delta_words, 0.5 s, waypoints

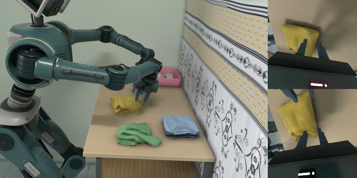R 71 580 1337, -23 94 24, 97 21 12, 35. L 56 580 1445, -19 97 -16, 97 20 11, 36. Base. Camera 646, 2 37 93, 100 -6 0

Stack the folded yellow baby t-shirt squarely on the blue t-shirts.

R down 44 away 1 tipaway 0 L left 3 down 45 near 1
